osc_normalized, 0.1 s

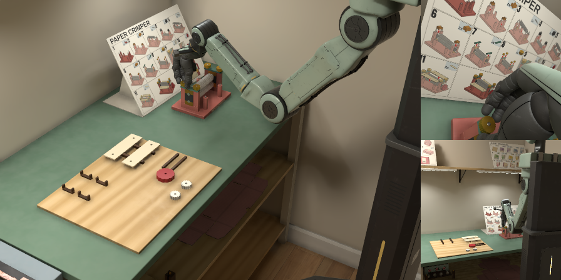R 752 -91 121, 0 0 -100, 90 -44 0, 27, tips 19 33 148, 31 79 150, 8 79 150, -13 49 79. Base. Camera -439 1326 1099, 50 -67 -55, -79 -62 3

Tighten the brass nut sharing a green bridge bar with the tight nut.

[0.000, 0.000, 0.000, 0.000, 0.000, 0.000, 0.65, 0.001, 0.003, 0.006, 0.001, -0.008, 0.000, 0.000, -0.007, 0.000, 0.000, 0.000, 0.000, 0.000, 0.000, 0.000]
